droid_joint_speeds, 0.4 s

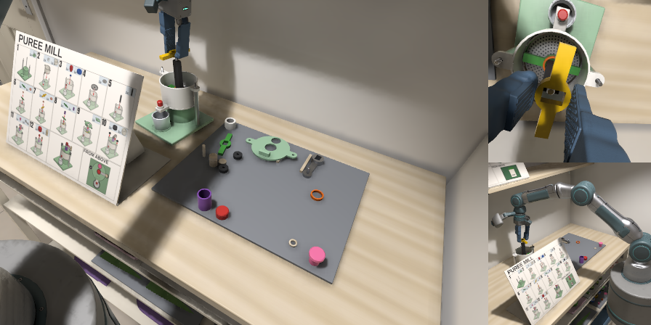R joints -20 47 61 5 69 26, 687 267 224, 2 10 -100, 13 99 10, 32. Torso joints 234. Base. Camera 113 -322 546, 64 36 -68, 54 -84 6

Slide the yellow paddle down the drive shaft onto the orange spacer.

[0.01, 0.00, 0.01, 0.00, 0.00, -0.01, 0.68, 0.000, 0.000, 0.000, 0.000]
